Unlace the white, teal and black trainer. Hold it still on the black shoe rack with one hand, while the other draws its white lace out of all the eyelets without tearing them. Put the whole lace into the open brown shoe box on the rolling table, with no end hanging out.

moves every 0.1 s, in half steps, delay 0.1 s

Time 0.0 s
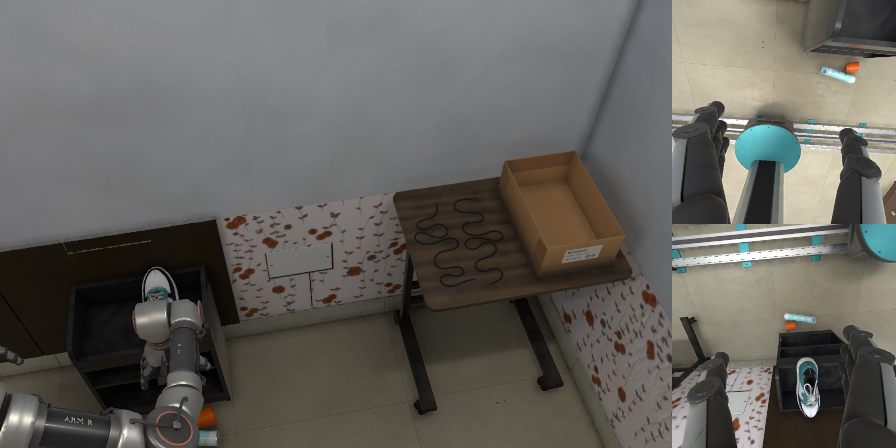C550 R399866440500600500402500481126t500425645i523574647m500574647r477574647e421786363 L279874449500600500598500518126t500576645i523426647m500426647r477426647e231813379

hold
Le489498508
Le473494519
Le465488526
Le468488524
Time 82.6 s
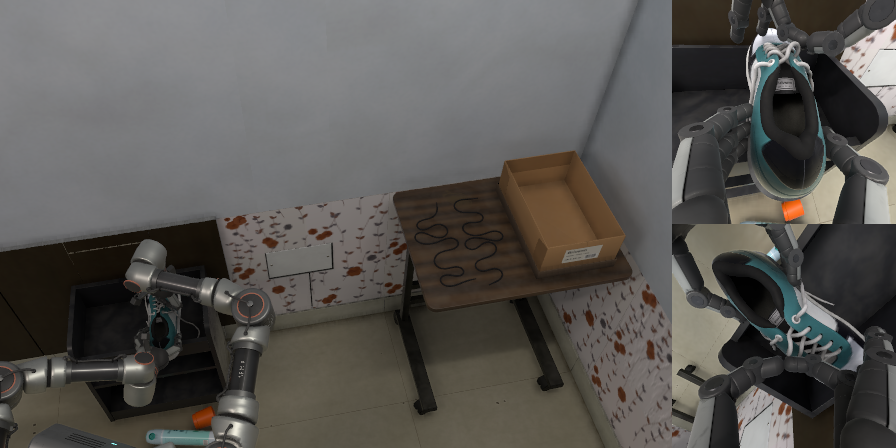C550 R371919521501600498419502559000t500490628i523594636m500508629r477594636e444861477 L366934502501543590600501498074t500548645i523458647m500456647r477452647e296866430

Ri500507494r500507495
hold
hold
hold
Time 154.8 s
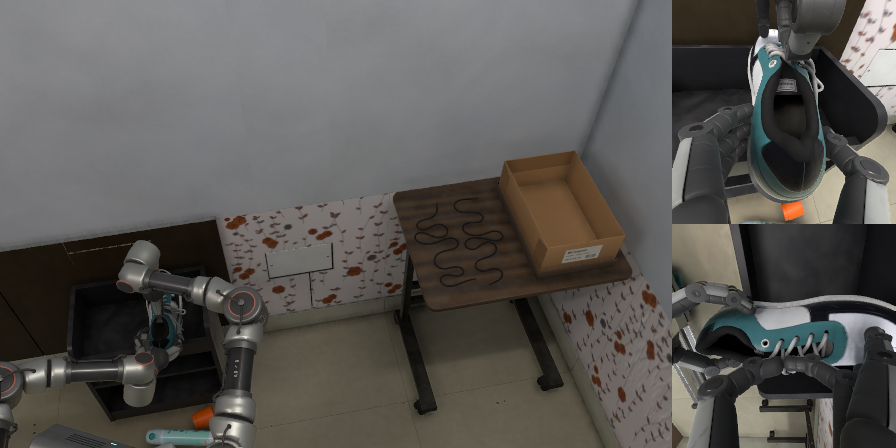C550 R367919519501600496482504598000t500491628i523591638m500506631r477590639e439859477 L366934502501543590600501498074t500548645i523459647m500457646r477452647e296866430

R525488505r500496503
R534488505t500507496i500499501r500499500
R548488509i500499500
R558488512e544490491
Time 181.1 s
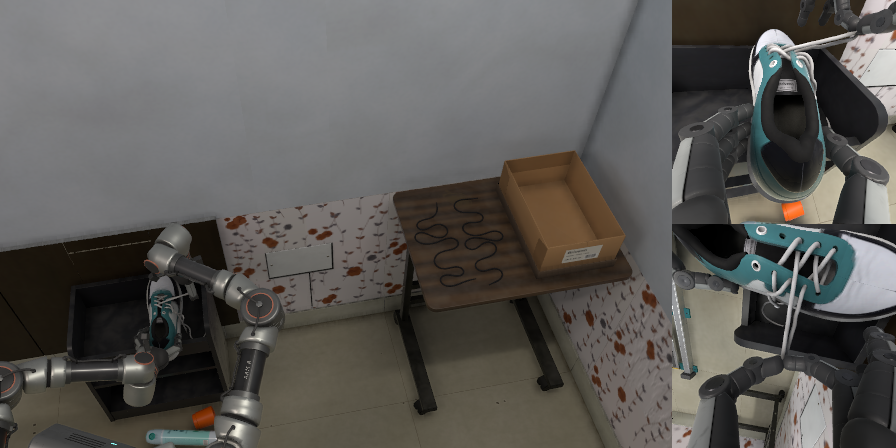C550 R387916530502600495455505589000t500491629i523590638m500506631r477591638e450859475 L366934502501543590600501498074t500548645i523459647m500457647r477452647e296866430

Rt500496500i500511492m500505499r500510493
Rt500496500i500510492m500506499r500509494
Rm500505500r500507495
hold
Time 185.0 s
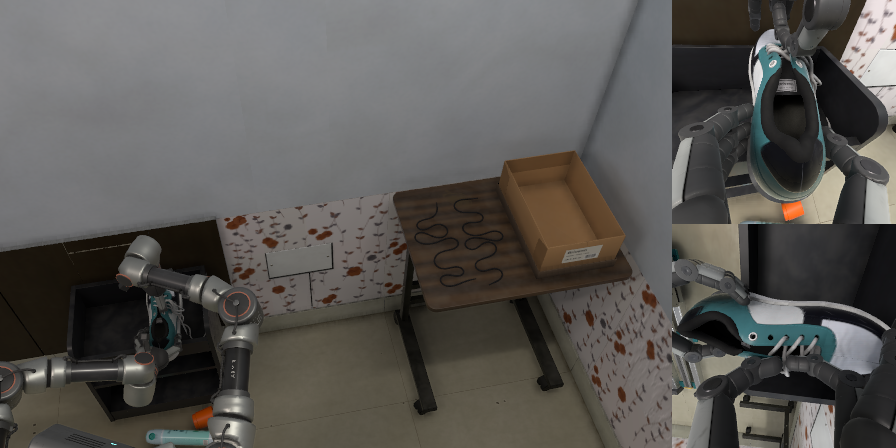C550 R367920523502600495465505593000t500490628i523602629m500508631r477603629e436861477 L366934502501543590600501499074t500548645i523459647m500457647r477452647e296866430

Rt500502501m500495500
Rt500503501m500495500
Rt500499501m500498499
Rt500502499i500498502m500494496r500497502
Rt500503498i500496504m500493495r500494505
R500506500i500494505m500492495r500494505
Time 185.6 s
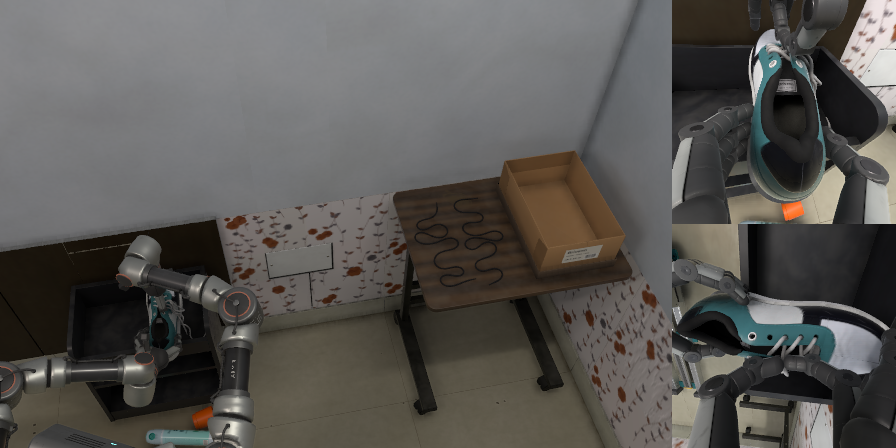C550 R367920523501600495465505593000t500491628i523602630m500507632r477601630e436861477 L366934502501543590600501498074t500548645i523459647m500457647r477452647e296866430

R507500499t500506497i500494505m500488493r500494505
R515492502t500507496i500494505m500486491r500494505
R523488504i500494505r500494505
R528488504t500506496i500493505m500488492r500493505
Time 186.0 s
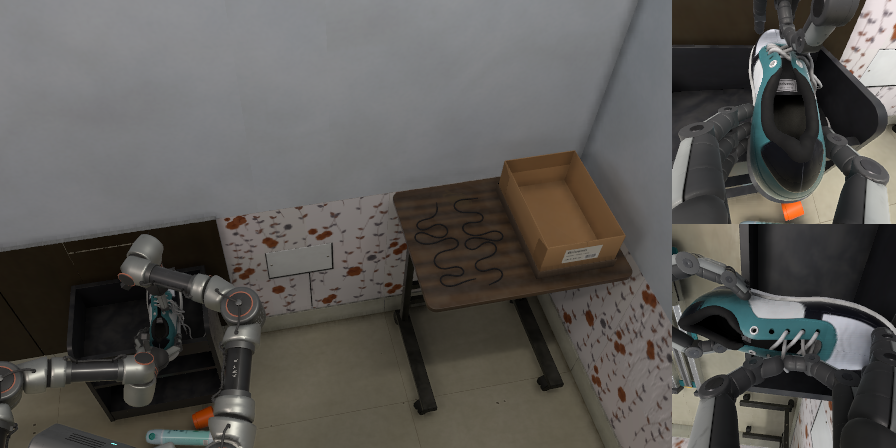C550 R369919524502600495464505593000t500491628i523595635m500506632r477595636e438860477 L366934502501543590600501498074t500548645i523459647m500457647r477452647e296866430

R540488506t500504498i500493504m500492495r500493504e533488494
R554486510t500503499i500495503m500493496r500496503
R563486510i500495503r500496502
R568488510i500494503r500496502
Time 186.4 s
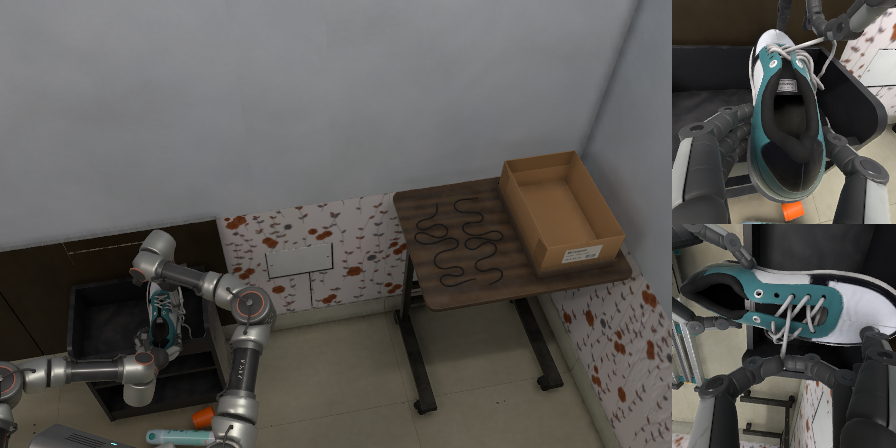C550 R379916525501600495464505593000t500491629i523588640m500506632r477589640e445858476 L366934502501543590600501498074t500548645i523459647m500457647r477452647e296866430

R567486512r500499501
R565486511r500497501
R563486510i500497501r500498501
R565486511r500500499e540490486
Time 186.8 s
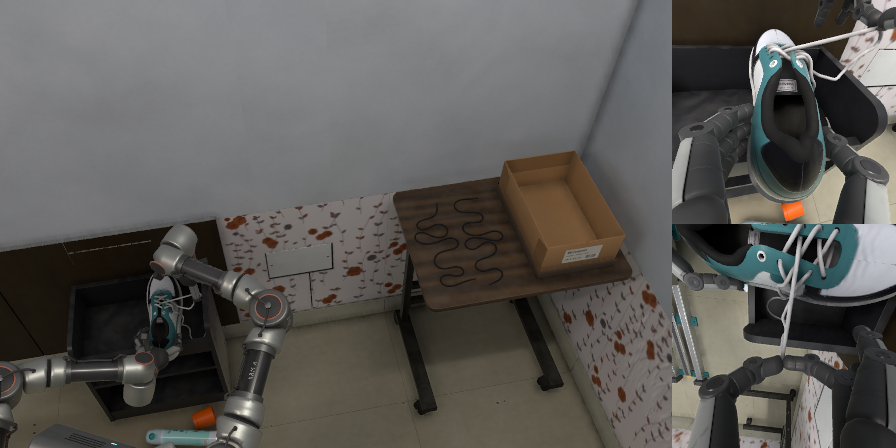C550 R393913527501600495464505593000t500491629i523582643m500506632r477585642e456858474 L366934502501543590600501498074t500548645i523459647m500457647r477452647e296866430

R565488511r500498501
R563488510r500497501
R554490510m500492495r500496502
R540492506t500504498i500499501m500493496r500496502
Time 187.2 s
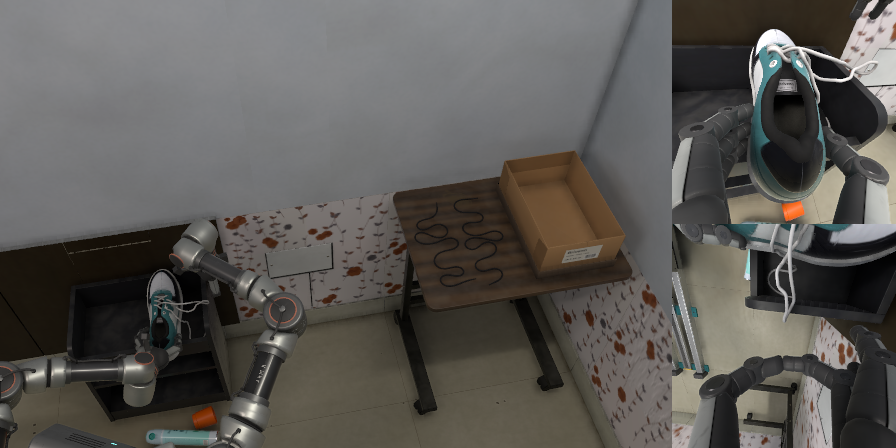C550 R407910530501600495464505593000t500491629i523580644m500504631r477582643e464857471 L366934502501543590600501498074t500548645i523459647m500457647r477452647e296866430

R521496503t500505497m500492495
Rt500506497i500498501m500490494r500497501
Rt500506496m500489493
Rt500507496m500488492
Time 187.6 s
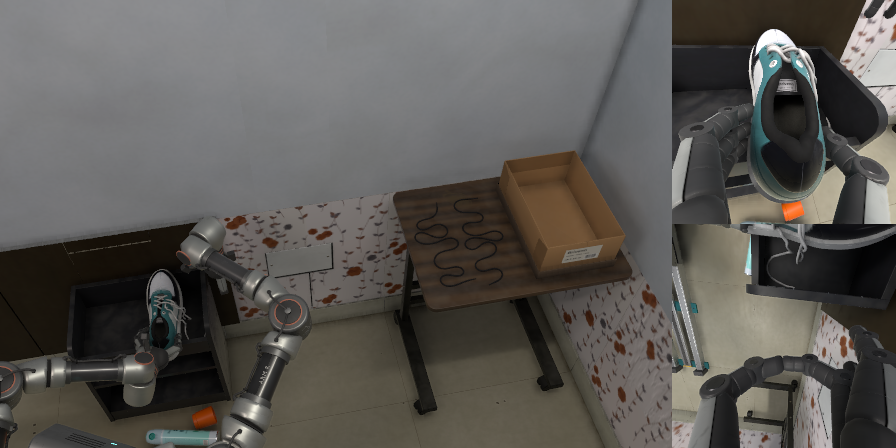C550 R411909530501600495464505593000t500492628i523579645m500504631r477578645e468858470 L366934502501543590600501498074t500548645i523459647m500457647r477452647e296866430

hold
Rt500504497i500495502m500493495r500495502
Rt500502498i500499500m500496496r500500501
Rt500497499i500512494m500502498r500513494
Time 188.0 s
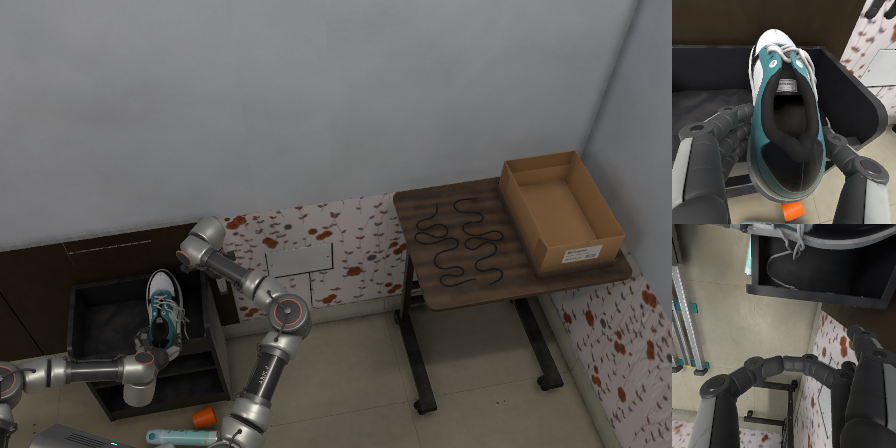C550 R411910530502600495464505593000t500492628i523576646m500504630r477576646e467857470 L366934502501543590600501498074t500548645i523459647m500457647r477452647e296866430

Rt500494500i500524486m500508500r500520489
Rt500493501i500519489m500509501r500522486
Rt500495501i500513491r500515489
Ri500508493m500503501r500509492
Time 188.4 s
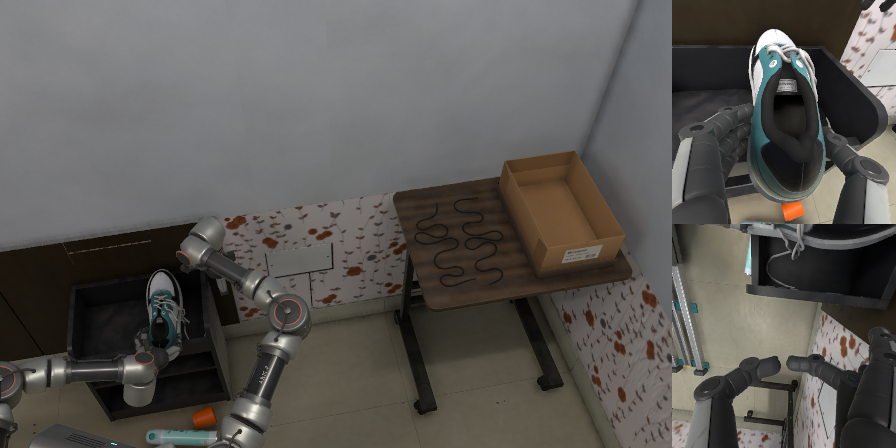C550 R411910530502600495464505593007t500487628i523596635m500512630r477596635e467857470 L366934502501543590600501498074t500548645i523459647m500457647r477452647e296866430

Rt500499500i500506495
hold
R487502499500498500500t500501501r500504496
R468506500m500499500r500504496
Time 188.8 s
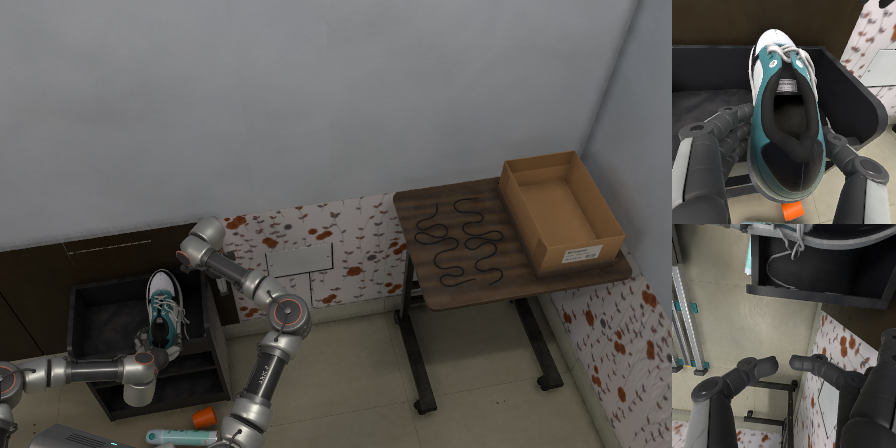C550 R411910530502600495464505593011t500485628i523602629m500513631r477599633e467857470 L366934502501543590600501498074t500548645i523459647m500457647r477452647e296866430

R443510500498498499500r500504496
R422514500498496499500t500501500
R409514502498494499500e426496521
R403516501498496499500e418496518
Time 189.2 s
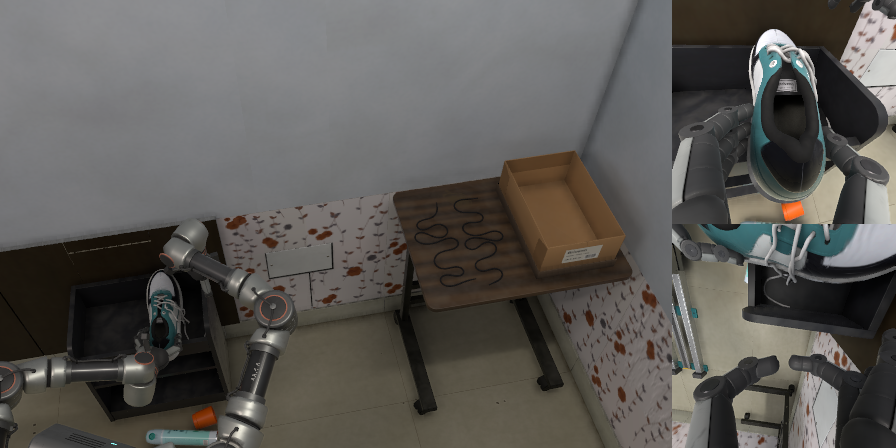C550 R397912530502600494462507592009t500486629i523603629m500512631r477598633e459858473 L366934502501543590600501498074t500548645i523459647m500457647r477452647e296866430

R404514499498496499500r500504496e419502514
R410516500498496499500e421510510
R427512500500496500500e432504507
R448510498500496500500e452504503
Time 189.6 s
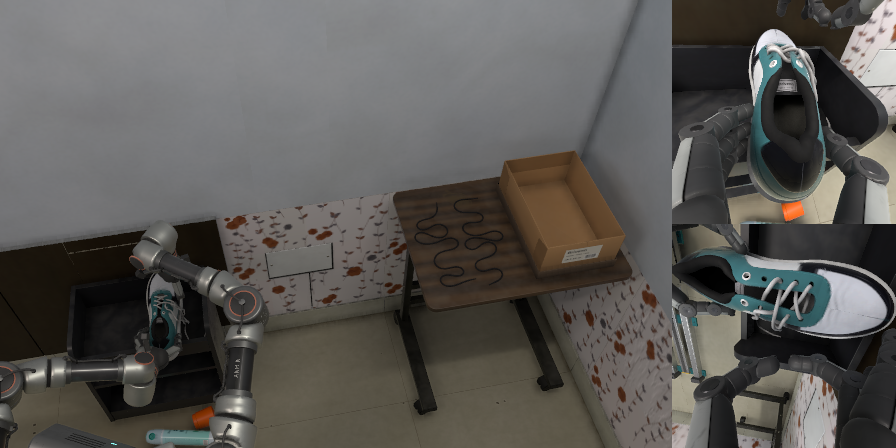C550 R376915530504600492459509591009t500486629i523603629m500512631r477598633e440858477 L366934502501543590600501498074t500548645i523459647m500457647r477452647e296866430

R472504500r500504496
R490502501
hold
hold
Rr500504496
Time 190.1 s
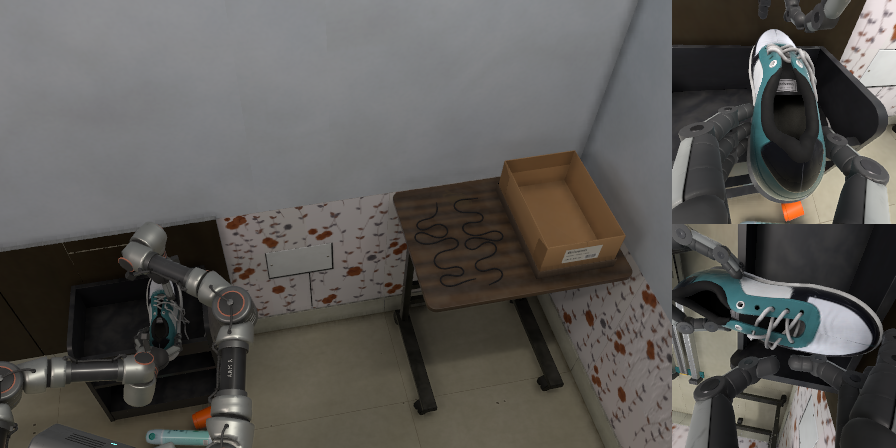C550 R371916530504600492458508590009t500486629i523603629m500512631r477598633e433859477 L366934502501543590600501498074t500548645i523459647m500457647r477452647e296866430

hold
hold
hold
Rr500504496
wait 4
Rr500504497
hold
hold
Rr500504496
hold
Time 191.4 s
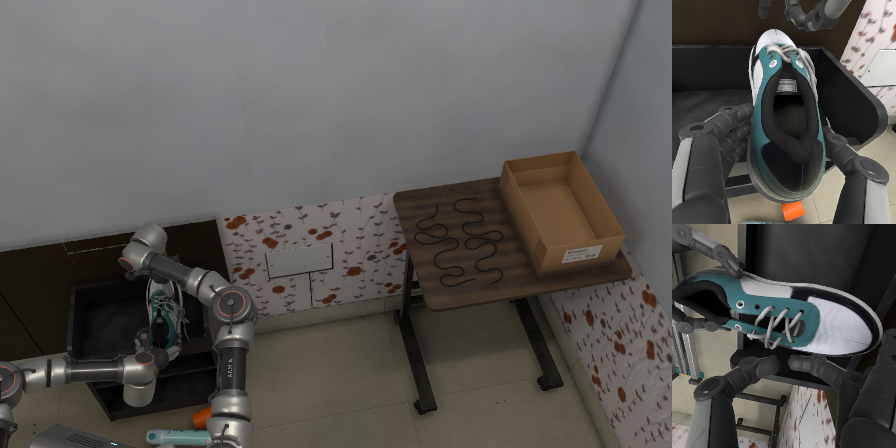C550 R371916530504600492458508590009t500486629i523603629m500512631r477599632e433859477 L366934502501543590600501498074t500548645i523459647m500457647r477452647e296866430

Rr500504497
hold
hold
Rr500501499
hold
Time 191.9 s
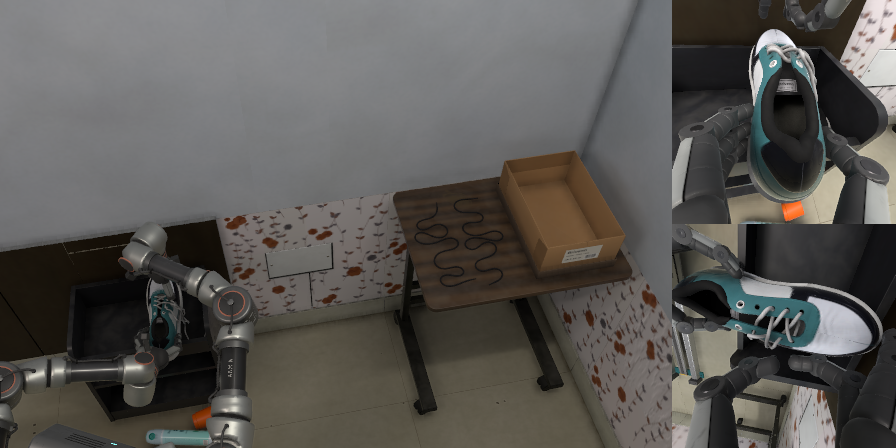C550 R371916530504600492458508590009t500486629i523603629m500512631r477602629e433859477 L366934502501543590600501498074t500548645i523459647m500457647r477452647e296866430

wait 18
R497500494502512501500
R492498489505524503500
R492496486508528502500
R488498484506528501500
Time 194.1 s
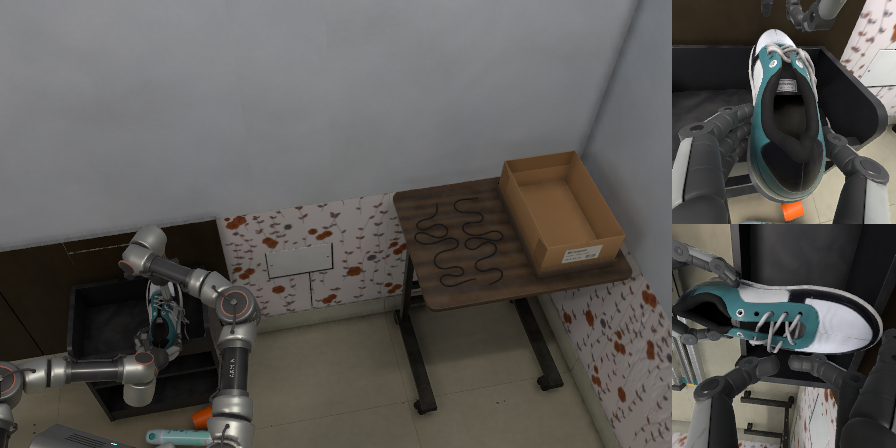C550 R370916528502600495469505595009t500486629i523603629m500512631r477602629e435859477 L366934502501543590600501498074t500548645i523459647m500457647r477452647e296866430

R484504480504522500500
R484512475503514502500
R487516481502506501500
R492520489
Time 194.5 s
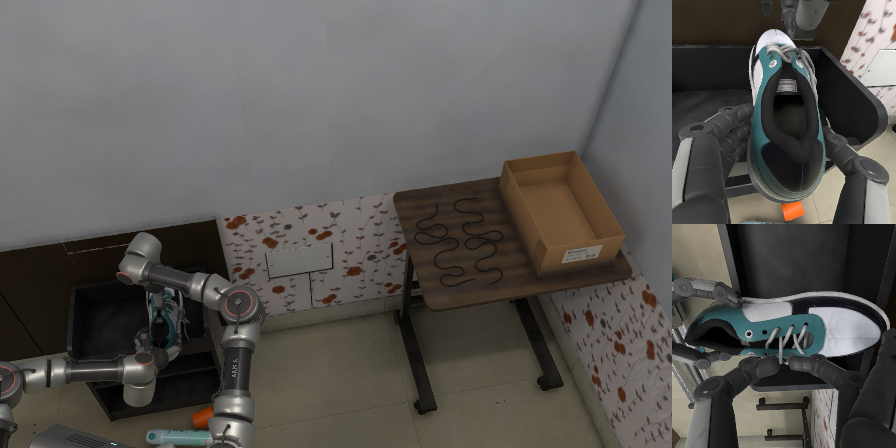C550 R367917524500600499483501598009t500486629i523603629m500512631r477602629e438858477 L366934502501543590600501498074t500548645i523459647m500457647r477452647e296866430

R496522495
R500518500
R500510500
hold
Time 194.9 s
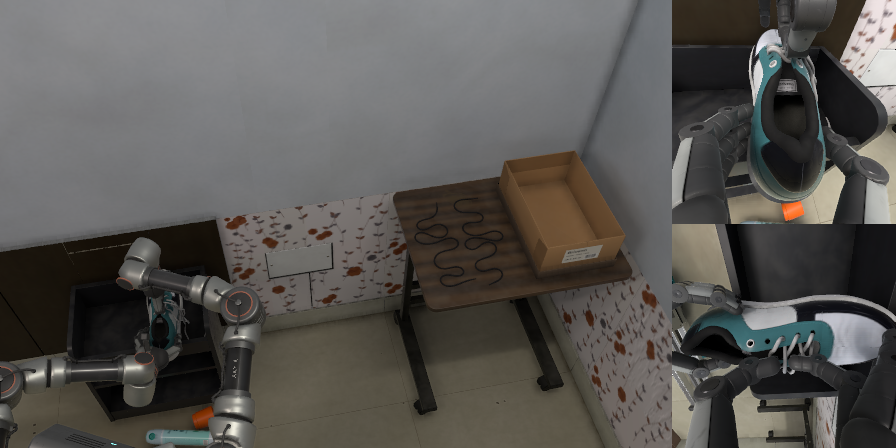C550 R366920523501600498483502599008t500487628i523603629m500512631r477602629e438860477 L366934502501543590600501498074t500548645i523459647m500457647r477452647e296866430

R501508503
Rt500498502
Rt500498503
hold
Rt500503502m500495500
hold
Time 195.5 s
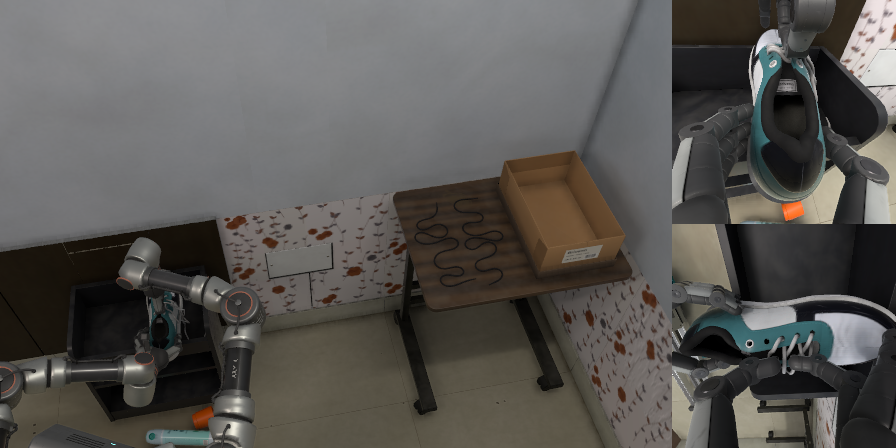C550 R366920523501600498483502599007t500487628i523603629m500512631r477602629e438860477 L366934502501543590600501498074t500548645i523459647m500457647r477452647e296866430

Rm500495500
Rt500503502m500495500
R500506500m500495500
Rt500502501m500494499
Rt500499500m500497498
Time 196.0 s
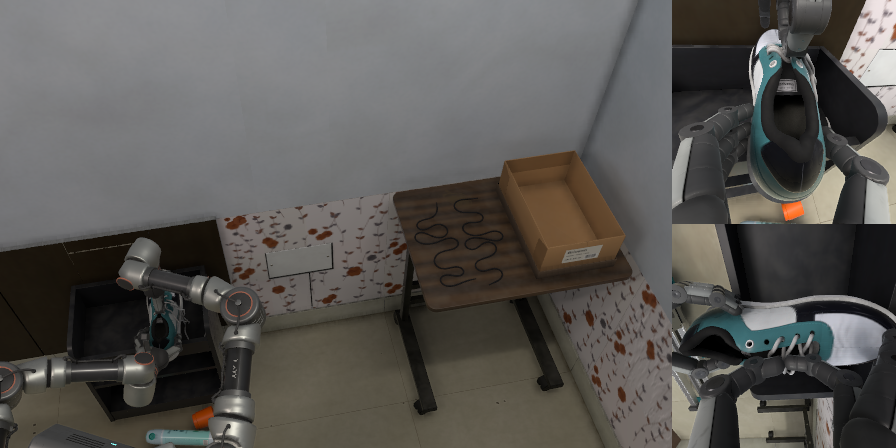C550 R366920523501600498483502599000t500492628i523603629m500507632r477602629e438860477 L366934502501543590600501498074t500548645i523459647m500457647r477452647e296866430

Rt500501499i500498502m500493496r500498502
Rt500504498i500494505m500490494r500494505
R502506501t500505498m500489493
R506502501i500494505r500494505
R512500502i500494505r500494505e511490497
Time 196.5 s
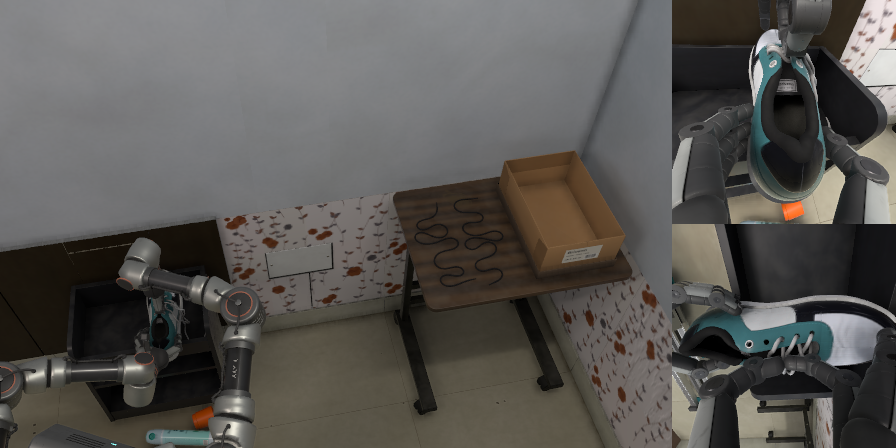C550 R366920523501600498483502599000t500491628i523598633m500507632r477598633e438860477 L366934502501543590600501498074t500548645i523459647m500457647r477452647e296866430

R516496504i500494505r500494505
R519494504i500493505r500493505
R520494505t500503499m500492495
R524492507t500504498m500491494
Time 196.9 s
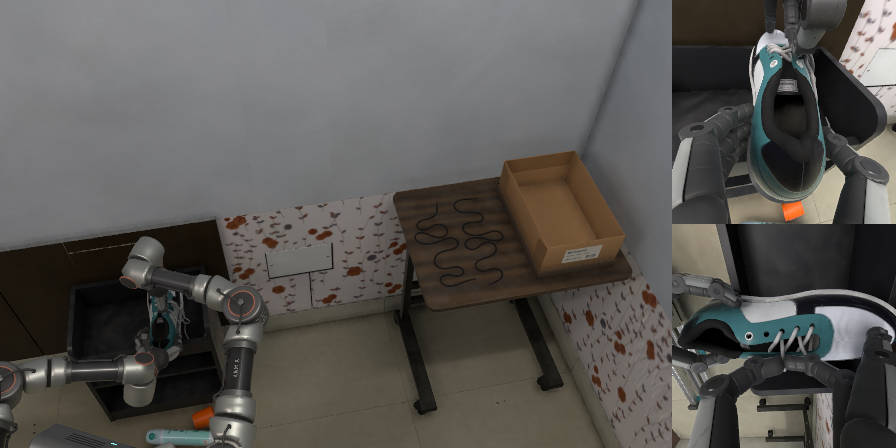C550 R369920523501600498483502598000t500491628i523592638m500507632r477592638e440858476 L366934502502543590600501498074t500548645i523460647m500457647r477452647e296866430

R526490508i500497502m500490494r500498501
R527490506t500505497i500496502r500498501
R527492506m500490493r500497502
R523492504t500504498m500492495r500496502
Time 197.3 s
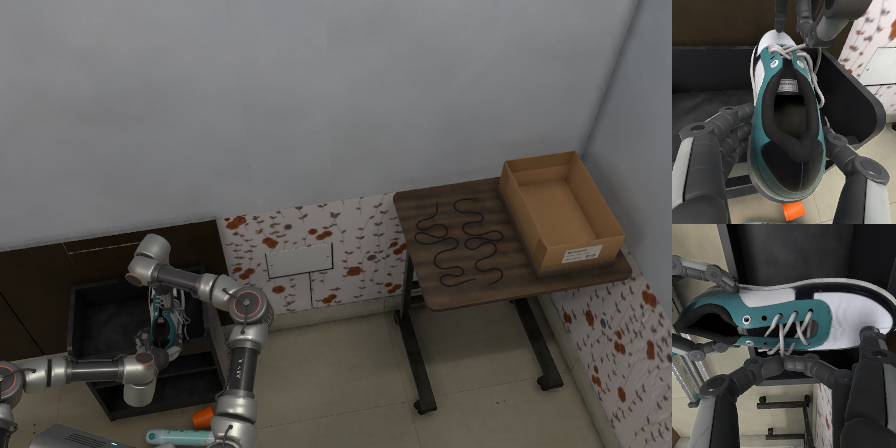C550 R374918525501600498483502599000t500491629i523587641m500506631r477588641e444858476 L366934502502543590600501497074t500549645i523460647m500457647r477453647e296866430

R528490507t500502499i500498501m500495497r500498501
R535490508r500501499
R539490508i500499500r500501499
R541488509i500501499r500501499
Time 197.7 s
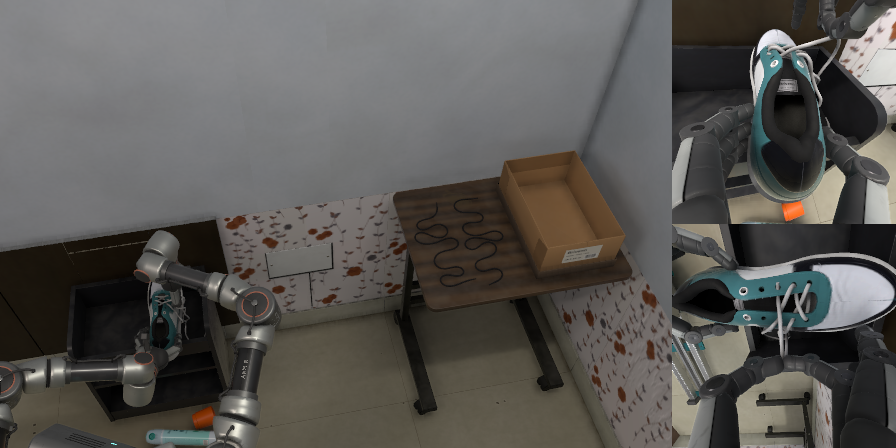C550 R380916526501600498483502598000t500491629i523584642m500506631r477585642e448858475 L366934502502543590600501498074t500549645i523460647m500457646r477453647e296866430

R537488507
R536490509i500502499
R535492508e523492492
R533492507i500501499
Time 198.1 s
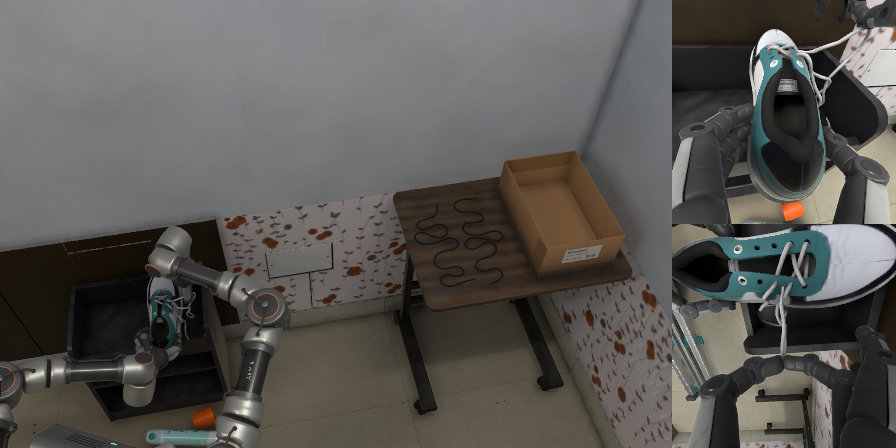C550 R389913528500600498483502598000t500491629i523585642m500506631r477586641e455857474 L366934502501543591600501498074t500549645i523460647m500457646r477453647e296866430

R519494504
hold
R500500500i500501500
hold
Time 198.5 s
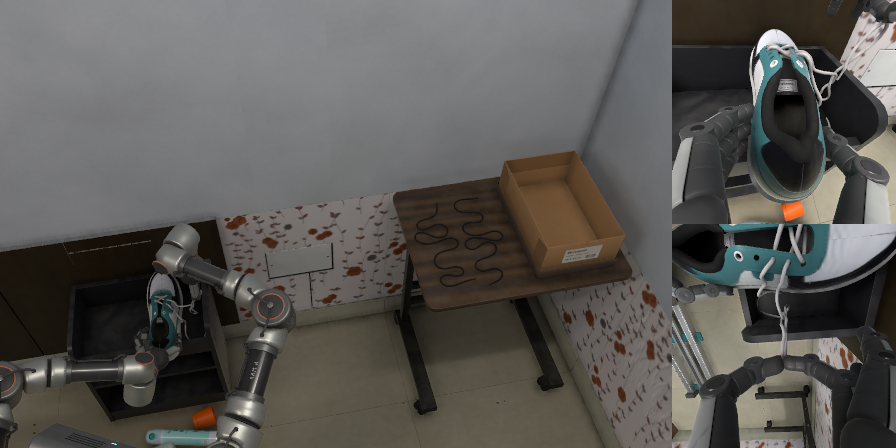C550 R393912529501600498483502598000t500491629i523585641m500506631r477586641e457856473 L366934502501543590600501498074t500549645i523460647m500457646r477453647e296866430

hold
hold
Rt500501499i500503498m500497497r500503498
Rt500498499i500510493m500502498r500510493
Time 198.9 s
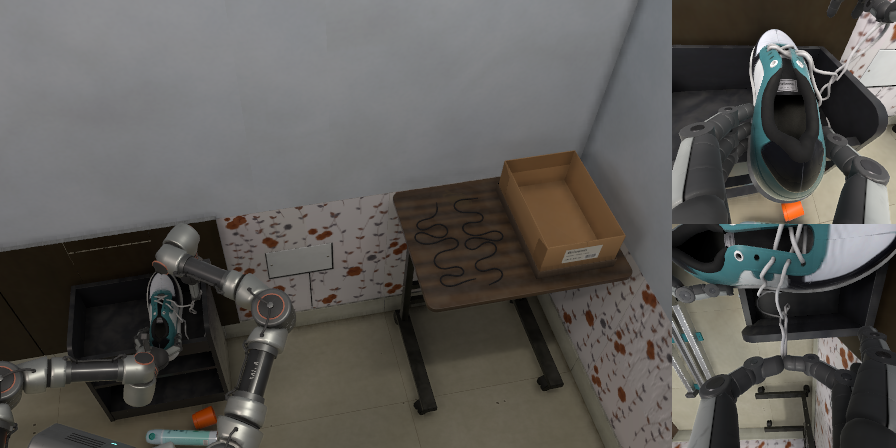C550 R393912528501600498483502598000t500491629i523586641m500506631r477586641e457856473 L366934502501543590600501498074t500549645i523460647m500457646r477453647e296866430

Rt500496500i500513491m500506499r500513491
Rt500495501i500513490m500506500r500512491
Rt500496501r500508494
Rr500505496
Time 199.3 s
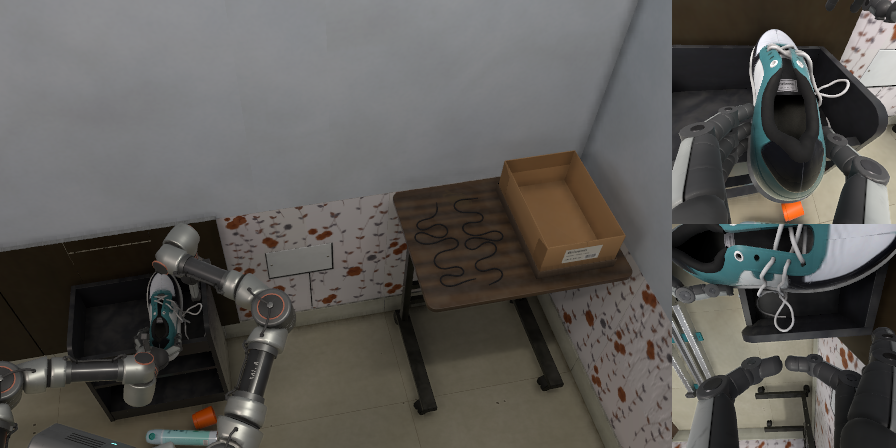C550 R393912528501600498483502598004t500488629i523598633m500510630r477597633e457856473 L366934502501543590600501498074t500549645i523460647m500457646r477453647e296866430

Rt500499500i500502498
hold
hold
hold
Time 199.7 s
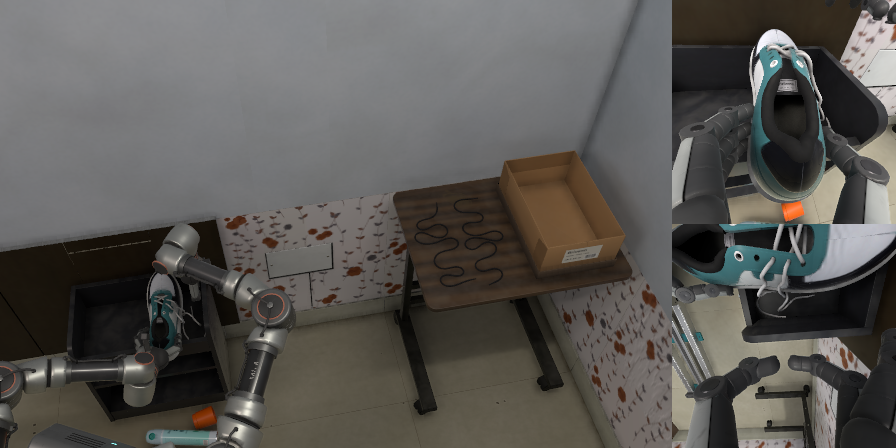C550 R393912528501600498483502598008t500487629i523602629m500512631r477602629e457856473 L366934502501543590600501498074t500549645i523460647m500457646r477453647e296866430

R490504501500496500500
R473506503497490501500
R454508504496484500500
R438510504495480497500
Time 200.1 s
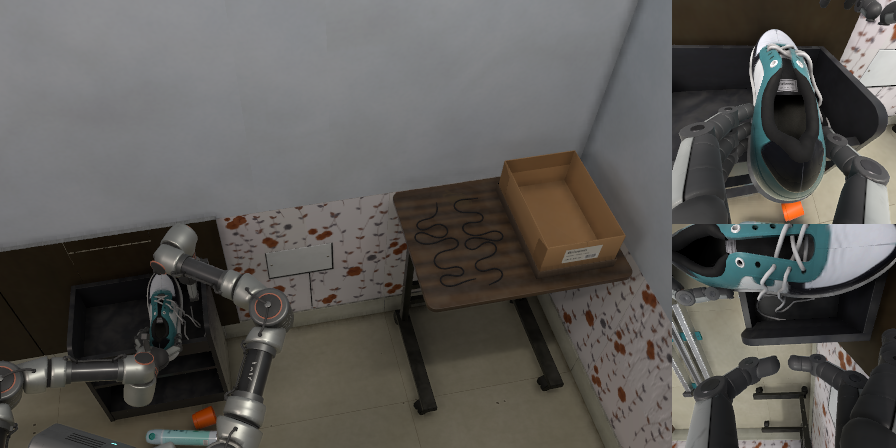C550 R390913529501600498479503598008t500486629i523602629m500512631r477602629e455857474 L366934502501543590600501498074t500549645i523460647m500457646r477453647e296866430

R433514506495478497500
R435514505494478499500
R447510505496482500500
R461506503497486501500
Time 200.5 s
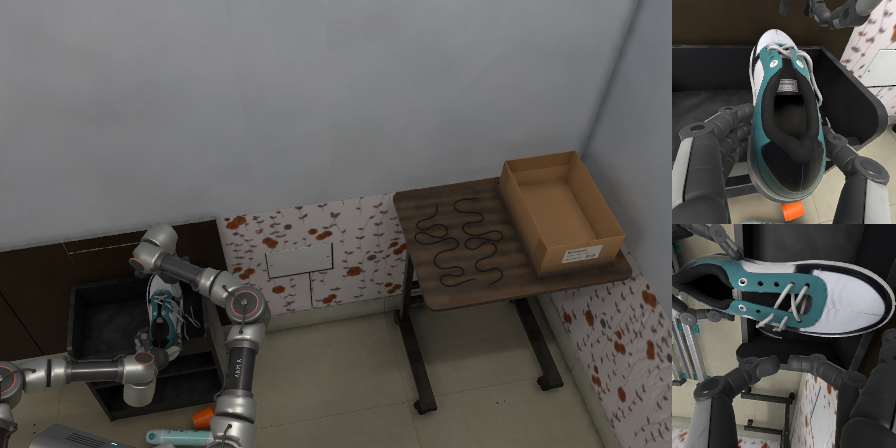C550 R377915530503600493464508593008t500486629i523602629m500512631r477602629e439859477 L366934502501543590600501498074t500549645i523460647m500457646r477453647e296866430

R478504502
R493502501500498500500
hold
hold
